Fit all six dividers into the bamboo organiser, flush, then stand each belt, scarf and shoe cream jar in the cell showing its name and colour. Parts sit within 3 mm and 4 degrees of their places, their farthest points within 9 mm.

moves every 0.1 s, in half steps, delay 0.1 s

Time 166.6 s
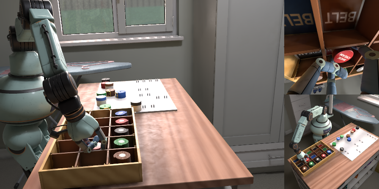C517 R460608445528594521542469585051t500528602i555533647m492502647e409501495

Ri501500500m499501500
Ri503501500m499501500
Ri503501500
hold
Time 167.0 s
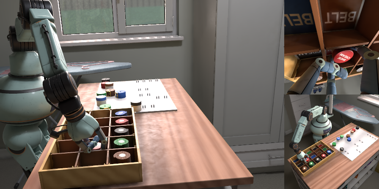C517 R460608445528594521542469585050t500528602i553532647m491503646e409501495

R500496500
R500482500
R501462504
R504440515
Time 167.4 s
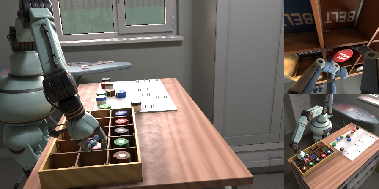C517 R460607445528594521542469585052t500528602i554533647m491503646e409499496

R510432533i500499499m500501500
R519450564500500500500
R526474589m500502500
R529490599i501500500
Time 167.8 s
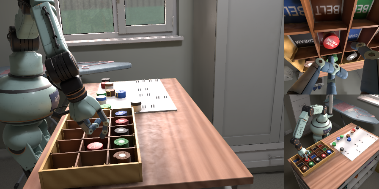C517 R462595452528594520542469585051t500528602i554532647m491503646e410486502

R529496599502500499500
R529500599
R529500599503500500500
R528498602503500500500
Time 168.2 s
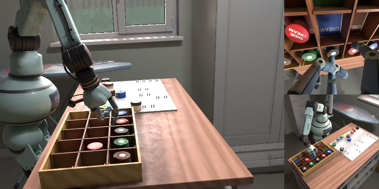C517 R469593474529594520542469585052t500528602i555532647m491505646e414475513

R528498602
R528498602502500499500
R529498599
R529498599504500499500
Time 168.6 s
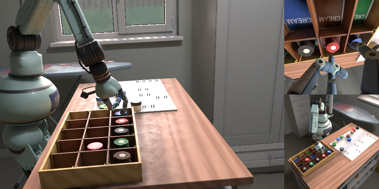C517 R475593496529594521542468585052t500528602i555532647m491505646e418468525

R530500601
R529500599
R528498602502502499500
R528498602
